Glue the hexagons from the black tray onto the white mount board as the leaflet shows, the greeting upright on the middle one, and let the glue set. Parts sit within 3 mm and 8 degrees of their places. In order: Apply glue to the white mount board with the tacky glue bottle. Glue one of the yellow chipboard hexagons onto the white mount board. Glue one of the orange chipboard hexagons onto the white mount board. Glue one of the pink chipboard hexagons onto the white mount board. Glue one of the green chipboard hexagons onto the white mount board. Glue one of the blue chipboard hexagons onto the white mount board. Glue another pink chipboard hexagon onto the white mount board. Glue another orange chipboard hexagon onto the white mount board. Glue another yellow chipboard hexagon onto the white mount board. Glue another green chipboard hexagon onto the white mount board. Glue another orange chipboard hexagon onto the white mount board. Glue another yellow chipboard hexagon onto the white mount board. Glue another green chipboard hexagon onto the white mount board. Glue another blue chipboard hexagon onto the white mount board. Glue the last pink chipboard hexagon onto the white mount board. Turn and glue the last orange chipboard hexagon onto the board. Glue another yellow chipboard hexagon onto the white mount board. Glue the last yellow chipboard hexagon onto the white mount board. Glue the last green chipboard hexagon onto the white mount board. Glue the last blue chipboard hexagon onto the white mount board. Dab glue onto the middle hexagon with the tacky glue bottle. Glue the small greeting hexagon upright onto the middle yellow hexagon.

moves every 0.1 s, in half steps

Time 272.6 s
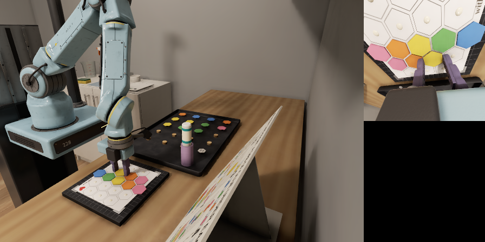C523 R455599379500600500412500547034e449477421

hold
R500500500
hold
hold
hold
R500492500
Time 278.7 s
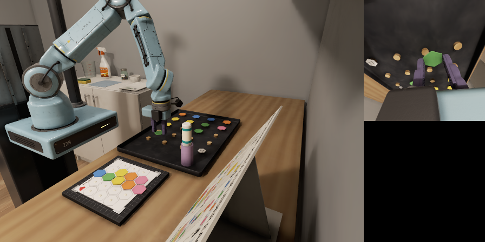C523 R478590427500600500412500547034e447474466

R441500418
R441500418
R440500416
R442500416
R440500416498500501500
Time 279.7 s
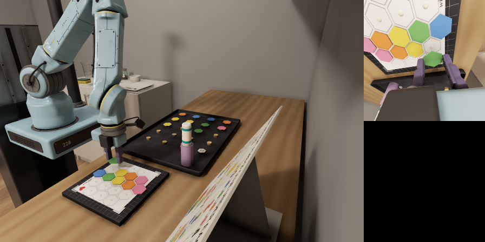C523 R449593386500600500412500548034e444470424

R490514485
hold
R500500500
hold
hold
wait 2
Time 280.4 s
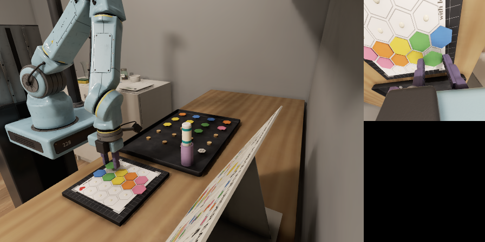C523 R447595384500600500412500548034e444471421

R500510500e506508499
R501518502500498500500
R501518502
R498510501
R500506500
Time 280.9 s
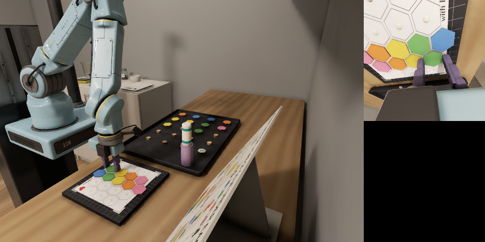C523 R447598384500600500412500547034e445473420

hold
hold
R500500500500500500504
hold
hold
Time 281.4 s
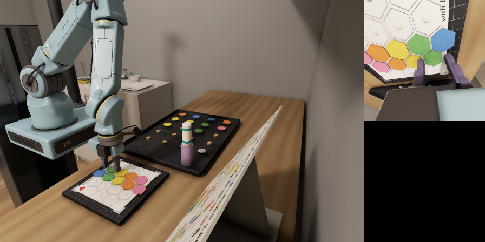C523 R447599384500600500412500547038e445474420

hold
R500492500
R502484504500500500505
R507474517
R515468533
R526470558
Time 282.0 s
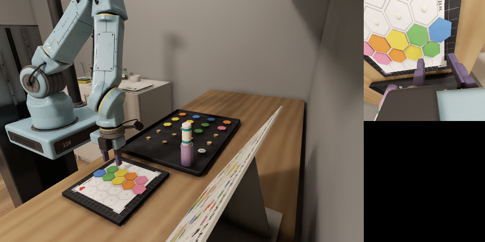C523 R448594386500600500412500547043e444470426

R539478581
R545488594
R543496593
R543500595
R543500595
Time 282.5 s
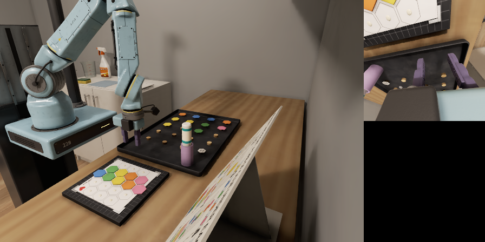C523 R460590411500600500412500547043e444468449

R543500593
R544500596
R546500596e492514588
R544500592e489516583
R543500595e488518579
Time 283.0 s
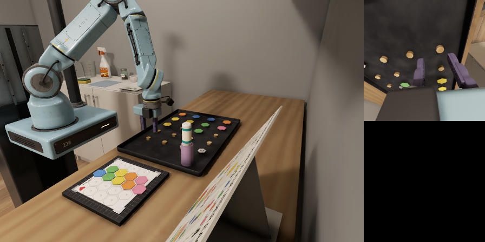C523 R472590437500600500412500547043e442471472

R543500595e485520574
R543500595e486522571
R544500592502500499500e485524565
R546500596
R543500593
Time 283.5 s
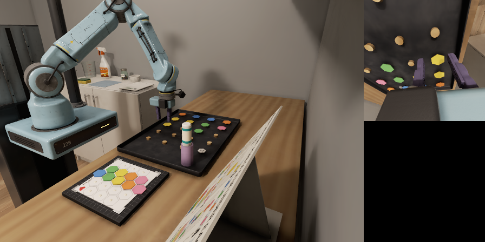C523 R484590462500600500412500548043e438478491

R543500593
R543500595
R544502596
R543504593
R541508587
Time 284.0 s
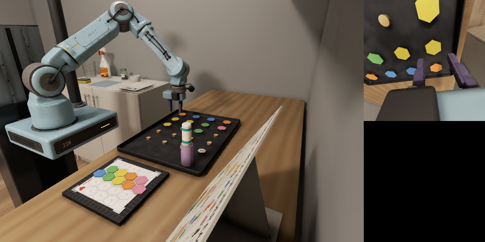C523 R495591488500600500412500548043e435487504

R537514578
R526520557
R516522535
R508516516
hold
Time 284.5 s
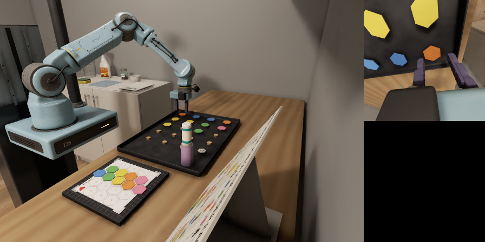C523 R502595501500600500412500548043e436496510

hold
hold
hold
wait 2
R504512498
R505524497
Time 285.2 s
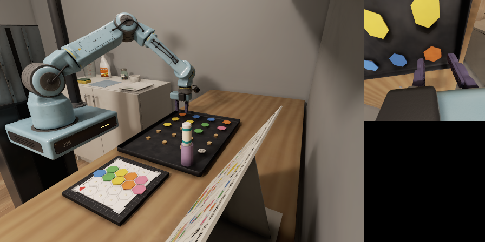C523 R502597501500600500412500548043e436496510

R504524498
R502512499
R498506501
hold
hold
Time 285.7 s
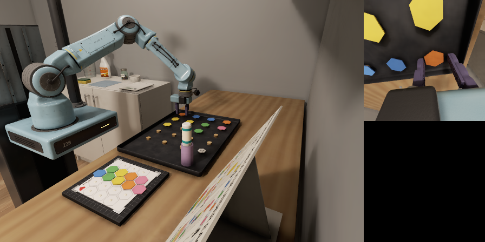C523 R502600501500600500412500547043e438498510

hold
R500500500500500500489
hold
hold
hold
hold
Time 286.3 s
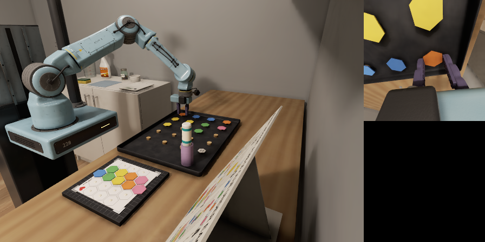C523 R502600501500600500412500547034e438498510

R500500500500500500497
hold
hold
R500490500
R498478496
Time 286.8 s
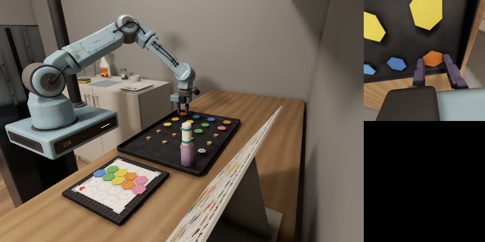C523 R502598501500600500412500548034e437498510

R495468482
R490466464e492468486
R482468432e498462474
R476474408
R472486392
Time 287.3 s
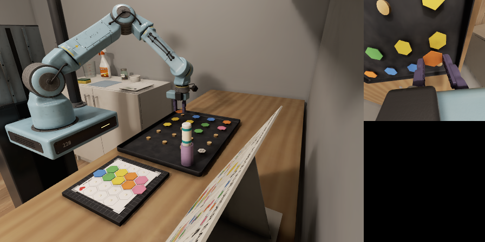C523 R499591487500600500412500547034e436488504

R472496392
R472500392
R473500394
R472500395
R471500391
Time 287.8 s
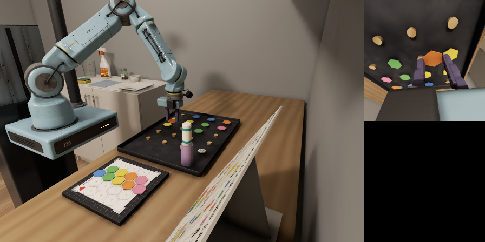C523 R491590458500600500412500547034e442480487

R473498394
R474500396
R472500392
R471500393498502501500e519494433
R472500392e518496432
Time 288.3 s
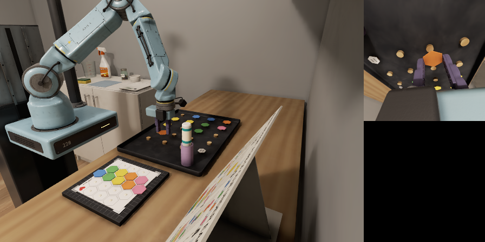C523 R483590426500600500412500548034e448476468

R473500394e516496424
R471500391e513498418
R472500392e510500420
R472500392e507504419
R472500392e505506420
